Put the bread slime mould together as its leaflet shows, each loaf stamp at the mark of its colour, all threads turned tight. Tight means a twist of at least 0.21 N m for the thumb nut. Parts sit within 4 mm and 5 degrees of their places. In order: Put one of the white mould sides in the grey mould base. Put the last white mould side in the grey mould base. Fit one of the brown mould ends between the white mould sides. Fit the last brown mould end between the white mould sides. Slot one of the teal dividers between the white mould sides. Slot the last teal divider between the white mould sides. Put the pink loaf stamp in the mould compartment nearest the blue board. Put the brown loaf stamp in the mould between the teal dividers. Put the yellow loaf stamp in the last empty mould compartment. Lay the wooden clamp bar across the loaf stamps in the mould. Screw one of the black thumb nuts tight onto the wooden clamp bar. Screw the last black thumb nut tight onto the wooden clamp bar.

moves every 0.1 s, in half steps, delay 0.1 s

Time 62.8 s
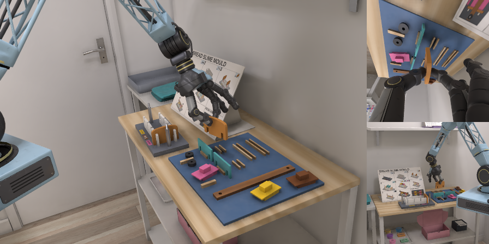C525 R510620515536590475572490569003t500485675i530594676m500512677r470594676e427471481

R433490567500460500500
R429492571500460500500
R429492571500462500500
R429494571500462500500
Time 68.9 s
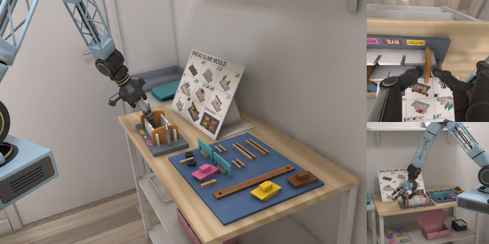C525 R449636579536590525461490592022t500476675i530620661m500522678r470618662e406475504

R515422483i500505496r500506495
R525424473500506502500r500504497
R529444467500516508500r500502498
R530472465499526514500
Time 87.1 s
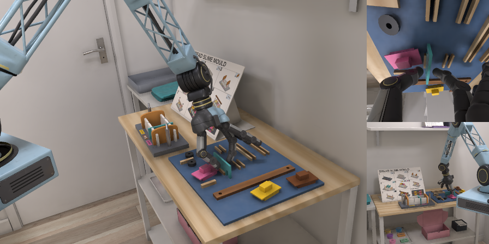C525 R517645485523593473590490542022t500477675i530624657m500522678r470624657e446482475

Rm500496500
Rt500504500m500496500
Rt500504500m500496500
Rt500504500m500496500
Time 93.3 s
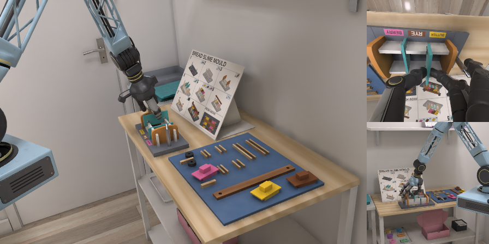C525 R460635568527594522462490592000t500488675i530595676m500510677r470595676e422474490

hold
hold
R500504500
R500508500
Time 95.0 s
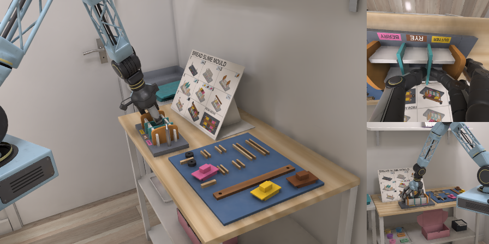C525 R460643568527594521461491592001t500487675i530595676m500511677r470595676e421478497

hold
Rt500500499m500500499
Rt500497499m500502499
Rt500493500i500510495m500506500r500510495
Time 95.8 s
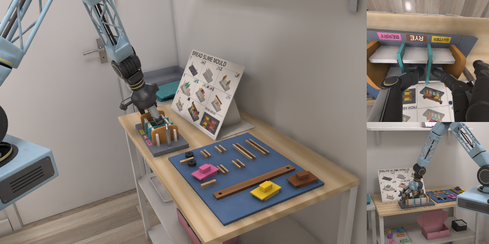C525 R460643568527594521461491592018t500478675i530614665m500519678r470614665e422478497

R502458494t500492500i500508494m500508500r500507494
R509430480t500490500m500511500r500504496
R518416465500502500500t500492500i500502498
R526424449500508498500
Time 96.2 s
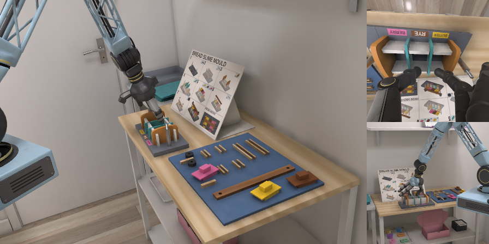C525 R461630564527594521461491592037t500469676i530624658m500529678r470624657e422471485

R531444439500514498500
R531466441498524498500e488474459
R528480443496534498500e485484479
R528492445496540498500
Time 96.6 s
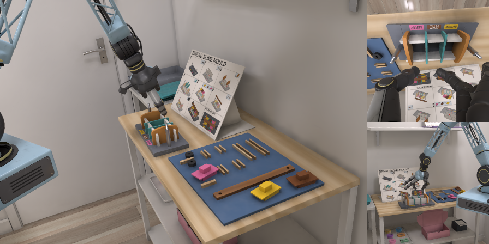C525 R467622553531593517473491596041t500467676i530624657m500531678r470624657e419465477

R528498443496540498500
R533502433496540496500
R537506428496540496500
R537512422496540496500
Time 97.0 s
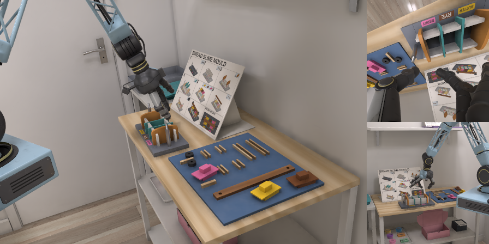C525 R473622541536593506500493600041t500467676i530624657m500531678r470624657e416464476

R542516418496540496500
R544518414496538496500
R544518414496538498500
R544520414494540498500
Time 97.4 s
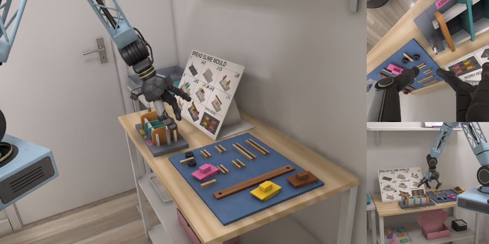C525 R481625523538592494528495596041t500467676i530624657m500531678r470624657e416464477

R546520418494540498500e530514501
R541520426494540498500
R537516430494540498500
R533516437496538498500
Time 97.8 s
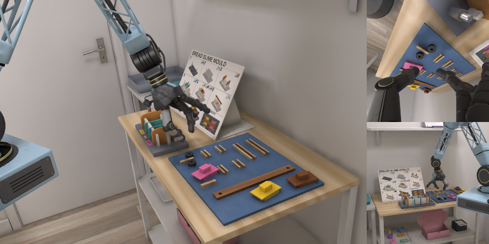C525 R490629507535591480554498584041t500467676i530624657m500531678r470624657e421466477

R530516443496538500500
R528516447494538500500
R528516451494536498500
R528520449496522498500
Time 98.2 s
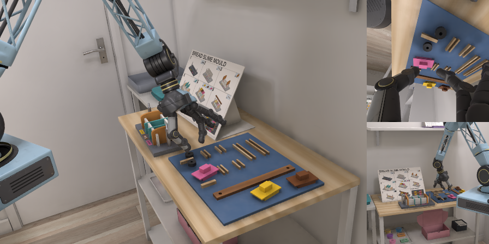C525 R496632495529590468575500567041t500467676i530624657m500531678r470624657e427470478

R531526441
R526528445500502500500
R518528465
R507516484
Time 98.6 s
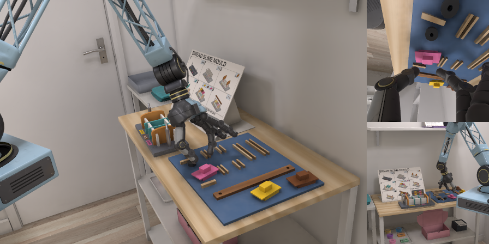C525 R502637484527590465579500561041t500467676i530624657m500531678r470624657e433474478

R502506494
hold
hold
R500512502
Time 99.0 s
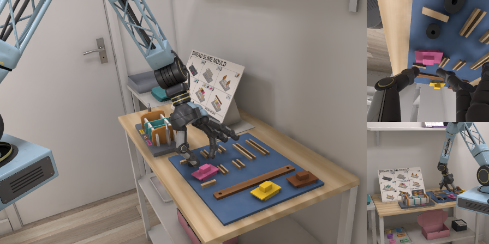C525 R502639483527590465579500561041t500467676i530624657m500531678r470624657e434475479

R502526502500502500500
R502534502e521524515
R500534500
R500524498
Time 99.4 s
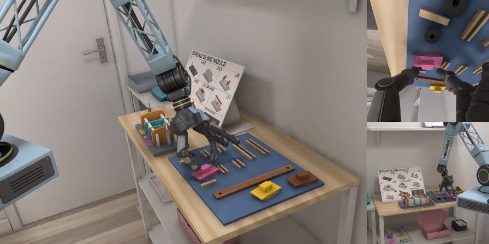C525 R502644483526590465580500560041t500467676i530624657m500531678r470624657e437478481

R498516500
R500508500
hold
hold
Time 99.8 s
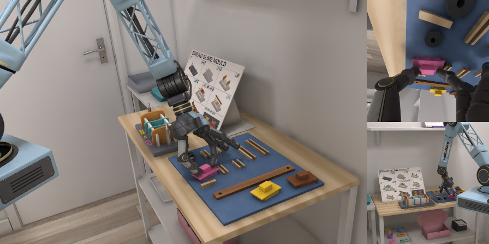C525 R502647483527590465580500560041t500467676i530624657m500531678r470624657e438480483

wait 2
Rt500501500m500498500
Rt500505500m500495500
hold
Rt500505500m500495500
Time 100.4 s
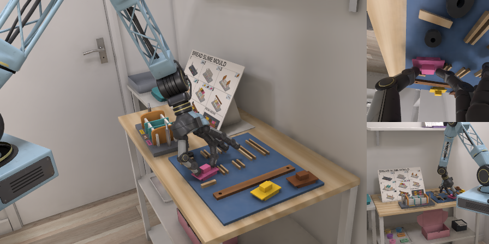C525 R502647483526590465580500560036t500469676i530624657m500528678r470624657e438480483

Rt500505500m500495500
Rt500505500m500495500
Rt500501500m500501500
Rt500509497i500497503m500485495r500497503
Rt500518493i500494505m500471487r500495505
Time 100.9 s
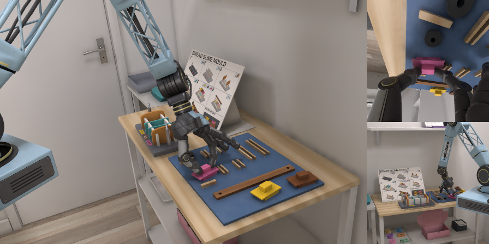C525 R502647483526590465580500560030t500473676i530624657m500525679r470624657e438480483

Rt500526489i500493506m500460480r500493506
Rt500520492i500492506m500469486r500492506
Rt500514495i500492506m500478492r500492506
Rt500510497i500492506m500483495r500492506
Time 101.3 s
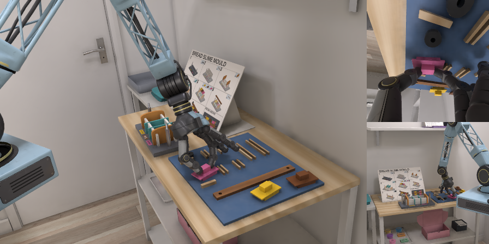C525 R502647483527590465580500560026t500474675i530617663m500523677r470617663e438480483

Ri500492505m500483494r500492505
Ri500492505r500492505
R500496500i500492505r500492505
R500482502i500492505r500492505
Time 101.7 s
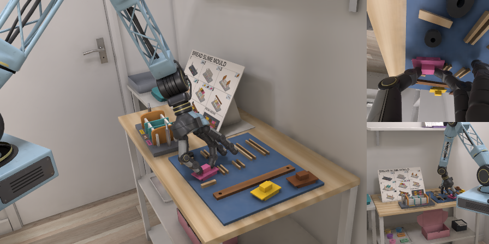C525 R502647483527590465580500560027t500474675i530606670m500524678r470606670e438480483

R498460504i500492504r500493504
R493434512
R487418521t500512496m500480493
R476412541500502500500t500515495i500497501m500477491r500498500
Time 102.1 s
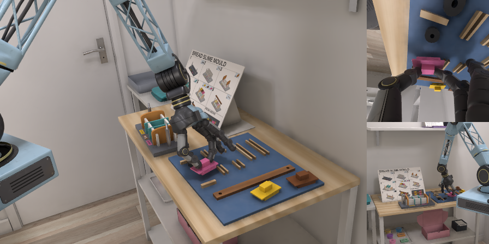C525 R502639484527590465580500560027t500474675i530598675m500524678r470599675e435476479

R468418557500504500500t500517494m500473489
R461432572500508500500t500520492m500469486r500498501
R457446580498514502500t500522491m500466484r500498501e472486505
R452460588498516502500t500525489m500463481
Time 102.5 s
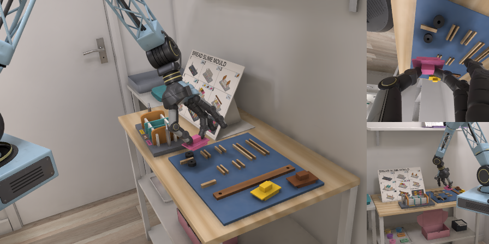C525 R496623494526590465581499558026t500474675i530595676m500523678r470597675e424467475

R450470592500514502500
R448480596500514500500m500463482
R448488596500514500500t500524490
R448494596500512502500
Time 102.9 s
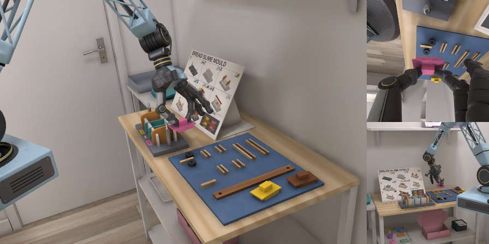C525 R486616513522590462587500549025t500475675i530595676m500523677r470595676e420467480

R448498594500512502500
R448504592500514502500e502526546
R452514590502516500500
R461522576502512500500
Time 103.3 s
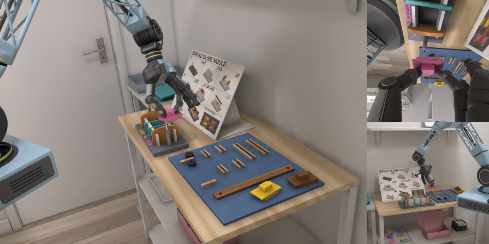C525 R475615532518590460591500541025t500475675i530595676m500523677r470595676e418472490

R465528565500506500500
R472540551500502500500
R478550539t500519493i500498501m500469487r500498501
R487550523t500514495i500497501m500477491r500497501
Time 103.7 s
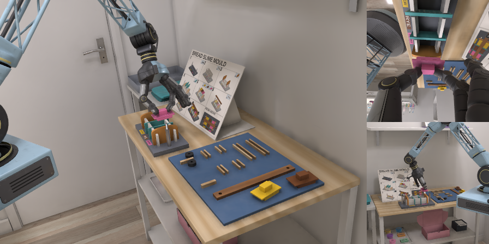C525 R467621546516590459593500536025t500475675i530595676m500523677r470595676e419479500

R494540510t500510497m500483494
R498522502t500511496i500499500m500481493r500499500
Rt500511497i500501500m500483494r500501500
hold
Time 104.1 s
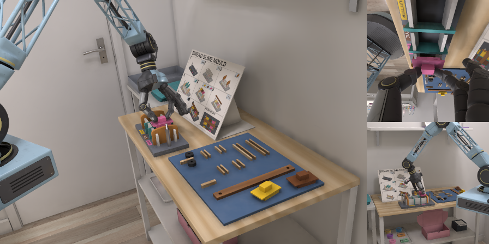C525 R466630549515590459593500536026t500474675i530592677m500523678r470592677e420484505

Ri500502500r500501499
R500500500
R500506498
R498510496
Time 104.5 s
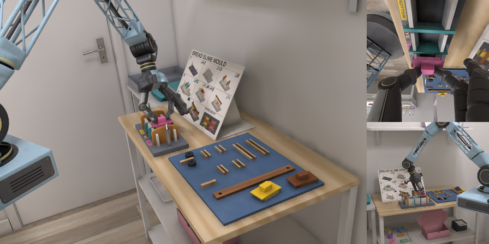C525 R466630549516590459593500536027t500474676i530595677m500523678r470593676e420484505

R500510496
R500506498
hold
hold
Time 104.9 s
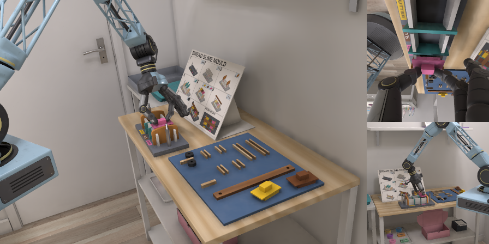C525 R466632549516590459593500536027t500474676i530595677m500523678r470594676e420484506

hold
R498504500498500498500
R498508500
R498514502
R500514500
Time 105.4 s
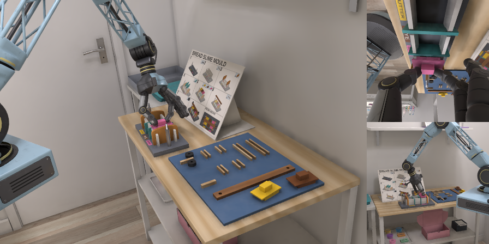C525 R465633549516590459593499536027t500474676i530595677m500523678r470594676e420485507

R502514500
R500508500
R500504500
Rt500514495i500500499m500479492r500501500
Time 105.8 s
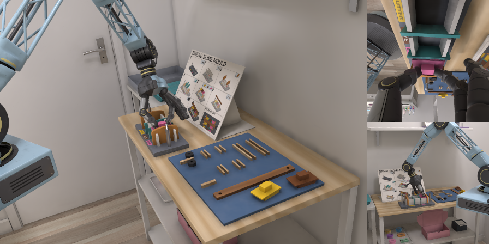C525 R465635549516590459593500536027t500474675i530595677m500523678r470594676e421486508

Rt500517494m500475490
Rt500519493m500471488
Rt500515495m500477491
R500500500t500505499m500492498
Rt500499500i500500501m500501500
hold
R500500498t500499500
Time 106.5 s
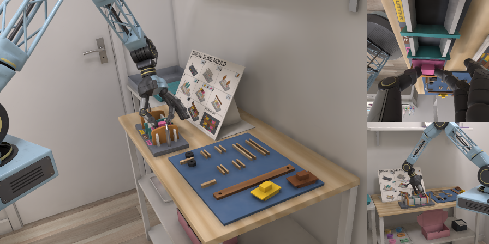C525 R465635549516590459593500536028t500473675i530595676m500525678r470595676e421486508

Rt500499500i500499500m500500499
Rt500496500i500501499m500503500r500502499
Rt500494500i500511494m500506500r500511494
Rt500493500i500519490r500517491
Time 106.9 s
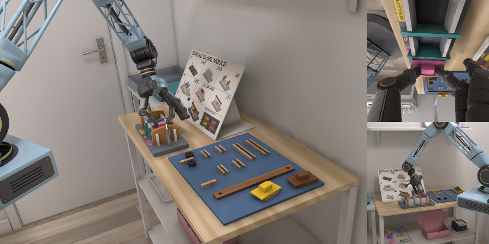C525 R465635549516590459593499536035t500470675i530597675m500528678r470598674e420486508

R500500500t500493500i500520488m500503500r500517490
R500496500i500516489r500514491
R502480498t500496501i500512490r500512491
R508458492t500500501i500508493r500510493e499478474
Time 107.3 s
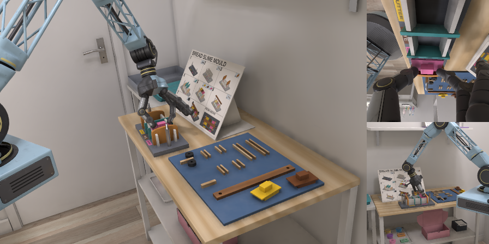C525 R465633549516590459593499536044t500464675i530619662m500531678r470617663e420485507

R527438477t500503500i500505496r500507494
R550432460i500503498
R570444443
R583464433
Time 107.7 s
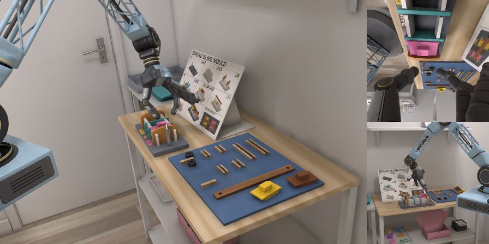C525 R472622543516590459593499536042t500466676i530625657m500531678r470624657e420480501

R591486426t500501500
R593496426500502500500e540498462
R591506426e545506466
R593512426500502500500
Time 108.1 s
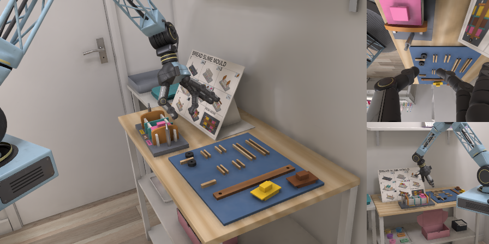C525 R490619529516590459594500535041t500467676i530625657m500531678r470624657e426477492

R591516426
R591514426
R591514426
R591516428
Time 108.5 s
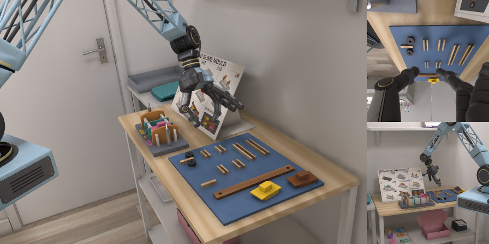C525 R509622513515590459594500534041t500467676i530625657m500531678r470624657e435480486

R589516426500502498500e549522468
R591514428
R591514426
R591514428
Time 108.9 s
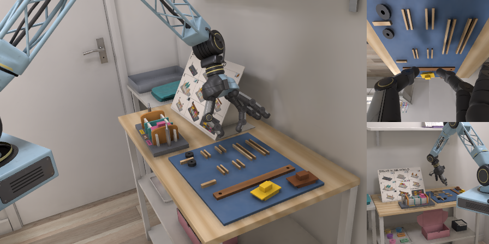C525 R528625498515590459594500533041t500467676i530625657m500531678r470624657e445484480

R589516426500500500500
R591516424
R591518426500502498500e552538462
R589518428
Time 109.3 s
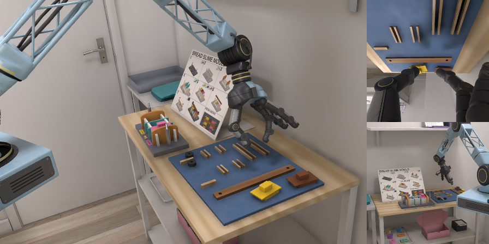C525 R546629483514590458594501533041t500467676i530625657m500531678r470624657e455491474

R587518430
R581520433
R575522441
R564524449
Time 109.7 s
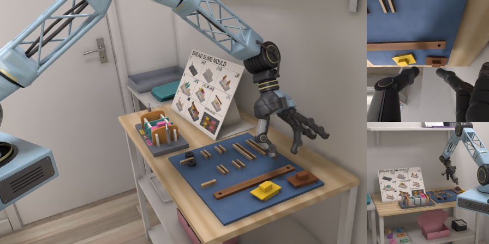C525 R564633469514590458595500532041t500467676i530625657m500531678r470624657e465500467

R548526460
R531526475500500500500
R517516487
hold
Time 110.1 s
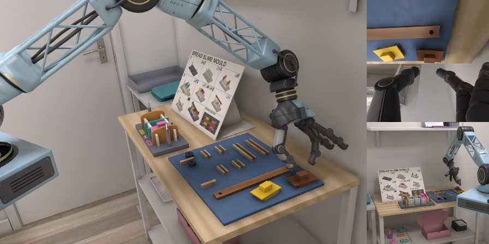C525 R573638461513590458595501532041t500467676i530625657m500531678r470624657e473509463

hold
R498498502500500498500
hold
hold
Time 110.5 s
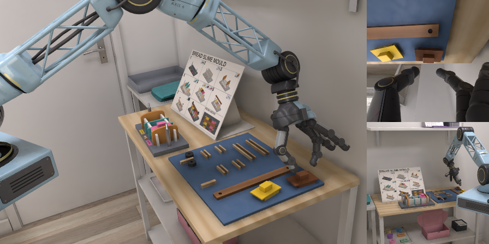C525 R573638461514590458595500532041t500467676i530625657m500531678r470624657e473509463

R498504506
R500512510
R500518508
R500522502
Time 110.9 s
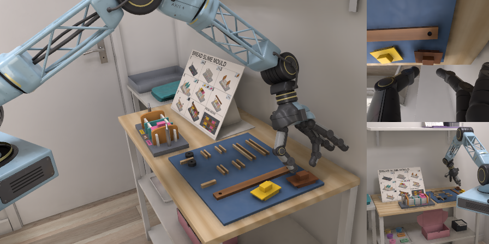C525 R573640463514590458595500532041t500467676i530625657m500531678r470624657e473510464

R498528500
R500532500
R500526500
R500516498
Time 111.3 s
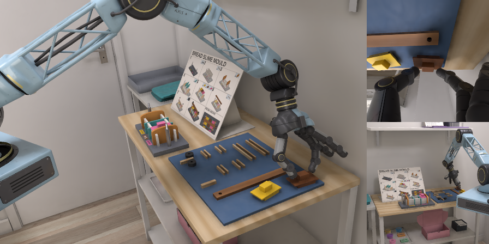C525 R573646463514590458595500532041t500467676i530625657m500531678r470624657e474513465

Re504504492
R500502500
hold
hold
